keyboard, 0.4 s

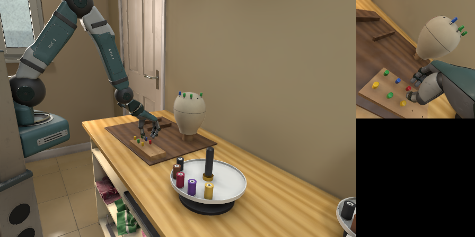R -122 428 1018, 0 100 0, 87 0 50, 24, tips 15 27 124, 24 66 125, 6 66 126. Camera 1308, 1 32 95, 100 -3 0

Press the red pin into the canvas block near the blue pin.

> d4 f19 w2 x15 thumb 0 5 0 index 0 -6 0 middle 0 -6 0
